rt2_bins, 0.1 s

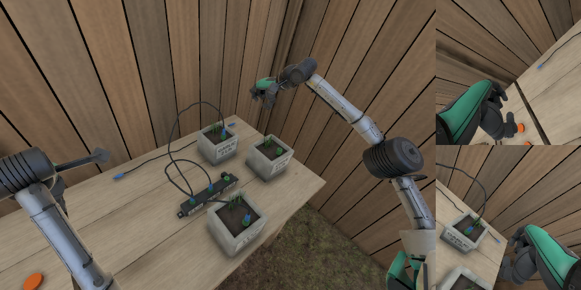R 720 -332 314, 11 -13 -99, 99 2 11, 14, tips 18 27 106, 18 67 107, 6 43 75, -10 40 66, -21 39 59. L 718 342 304, 0 19 -98, -100 0 0, 15, tips 17 -26 106, 17 -68 107, 7 -43 74, -10 -40 66, -22 -39 60. Base. Camera 327 218 722, 54 -47 -70, -62 -78 5

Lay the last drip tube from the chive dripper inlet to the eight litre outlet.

0 128 128 128 128 128 128 218 128 128 128 128 128 128 128 128 128 128 128 128 128 128 128 128 128 128 128 128 128 216 128 128 128 128 128 128 128 128 128 128 128 128 128 128 128 140 122 128
